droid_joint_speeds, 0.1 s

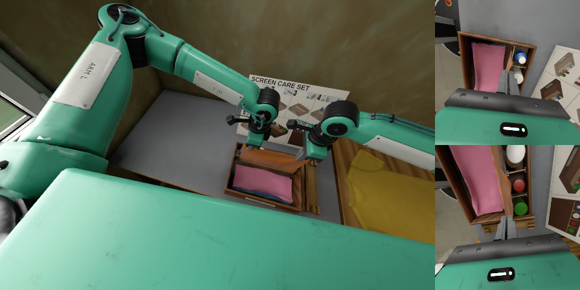R joints 74 58 -82 130 80 -91 -16, 434 -239 170, -1 0 -100, 100 -6 -1, 2. L joints 100 9 -109 108 -85 70 2, 444 -54 170, -1 0 -100, 100 -8 -1, 2. Torso joints 658. Base. Head 12 57. Camera 124 12 655, 53 11 -84, 20 -98 0

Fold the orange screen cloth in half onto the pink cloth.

[-0.01, -0.01, -0.01, 0.00, -0.01, 0.01, 0.01, 0.98, 0.00, 0.00, 0.00, 0.00, 0.00, 0.00, 0.00, 0.99, -0.001, 0.000, 0.000, 0.00, 0.00, 0.00]
